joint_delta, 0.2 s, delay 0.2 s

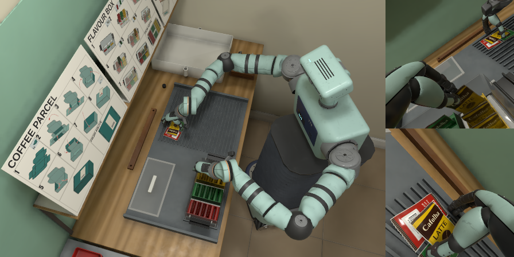R joints 78 51 -63 83 76 -93 107, 655 -228 32, -9 5 -99, 88 -47 -10, 69, tips 13 -2 105, 17 80 106, 3 80 105. L joints 91 58 -73 102 88 -55 62, 587 64 127, -8 -23 -97, -89 45 -3, 0, tips 12 -35 105, 18 -46 106, 3 -47 105. Torso joints 154. Base. Camera 781 581 1343, -14 -50 -85, -97 23 2

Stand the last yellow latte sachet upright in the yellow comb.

R498498499498496503499501t500500500i499500500m500499500 L501499498500496497502501t501489496i500507498m500502499 B500500500
